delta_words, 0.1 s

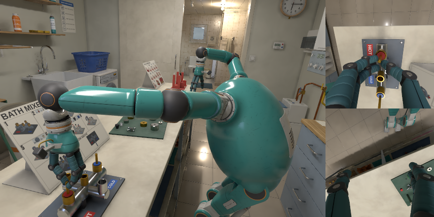R 250 300 1318, 0 100 1, -58 1 -82, 126, tips 0 -75 146, 12 74 147, -12 74 147. L -244 379 459, 8 99 -9, -96 10 28, 3, tips 0 11 145, 12 -12 147, -12 -7 145. Base. Camera 501, 1 33 95, 100 -5 0

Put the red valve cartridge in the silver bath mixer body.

L up 4 open 19t500512500i500489500m500487501 B500500500
